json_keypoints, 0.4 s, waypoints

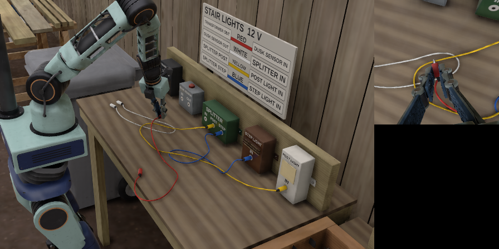R 475 134 920, 28 20 -94, 54 -84 -2, 12. Base. Camera -215 -1240 1778, 44 74 -51, 87 -49 3
{"arm": {"points": [441.8, 109.8, 1033.0, 466.5, 147.2, 920.5, 484.1, 120.0, 920.0]}, "base": [0.0, 0.0, 0.000]}

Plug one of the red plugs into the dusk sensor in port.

{"arm": {"points": [518.9, 252.1, 1025.1, 559.1, 266.8, 912.6, 560.8, 246.9, 912.3]}, "base": [0.1, 0.0, 0.000]}
